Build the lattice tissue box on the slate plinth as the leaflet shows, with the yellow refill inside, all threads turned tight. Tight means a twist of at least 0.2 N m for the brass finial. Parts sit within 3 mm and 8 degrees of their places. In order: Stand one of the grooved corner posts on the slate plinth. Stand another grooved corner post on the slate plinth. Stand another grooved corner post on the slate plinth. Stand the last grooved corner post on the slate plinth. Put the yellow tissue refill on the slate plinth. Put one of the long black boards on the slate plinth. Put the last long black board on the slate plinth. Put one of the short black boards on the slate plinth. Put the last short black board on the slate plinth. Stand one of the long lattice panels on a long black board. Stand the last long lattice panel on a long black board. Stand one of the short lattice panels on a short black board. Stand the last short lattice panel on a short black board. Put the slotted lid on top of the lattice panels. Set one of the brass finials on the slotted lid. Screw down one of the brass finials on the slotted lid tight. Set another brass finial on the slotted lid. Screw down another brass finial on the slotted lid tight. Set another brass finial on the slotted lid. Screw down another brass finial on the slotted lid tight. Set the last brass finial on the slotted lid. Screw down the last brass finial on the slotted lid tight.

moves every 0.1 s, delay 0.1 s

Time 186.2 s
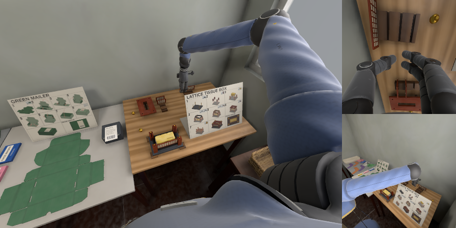C548 R527664471498600507522507403012t500482677i515517678m485517678e594536387 E481548

R521503542
R519503534
R513501525e483521506
R508500515
R504500506
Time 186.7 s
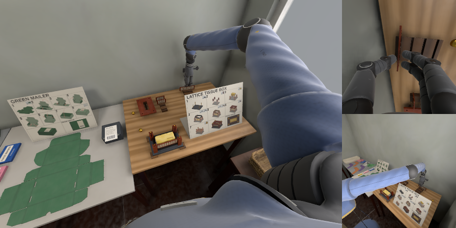C548 R539667492498600509521509403012t500482677i515517678m485517678e585544389 E481548

hold
hold
hold
R499499499501500500500
hold
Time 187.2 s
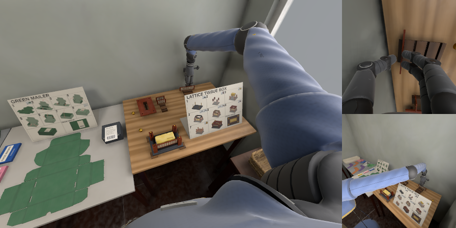C548 R540667494498600510521510403012t500482677i515517678m485517678e583545390 E481548

hold
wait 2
R500497498
R500497497
R500497497
hold
